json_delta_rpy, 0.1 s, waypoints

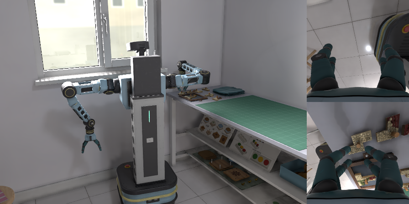R 368 -437 803, -1 0 -100, -9 -100 0, 31, tips 19 -23 131, 19 24 131, -19 23 131, -19 -23 131. L 101 394 458, 0 0 -100, 0 -100 0, 112, tips 19 66 131, 19 -66 131, -19 -66 131, -19 66 131. Base. Camera -1837 407 1365, 93 -24 -28, -26 -97 -2

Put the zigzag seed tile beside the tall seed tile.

{"right": {"position": {"x": 1.5, "y": 0.0, "z": -4.5}, "rotation": {"roll": -0.2, "pitch": -0.4, "yaw": 0.2}, "grip": 0.28, "thumb": {"thumb_x": 0.0, "thumb_y": 0.8, "thumb_z": -0.1}, "index": {"index_x": 0.0, "index_y": 0.4, "index_z": 0.0}, "middle": {"middle_x": 0.0, "middle_y": 0.1, "middle_z": -0.4}, "ring": {"ring_x": 0.0, "ring_y": 0.7, "ring_z": 0.1}}, "left": {"position": {"x": -0.4, "y": 0.0, "z": 0.5}, "rotation": {"roll": 0.0, "pitch": -0.1, "yaw": 0.0}}, "base": {"forward": -0.4, "left": -0.3, "turn_left": 0.0}}
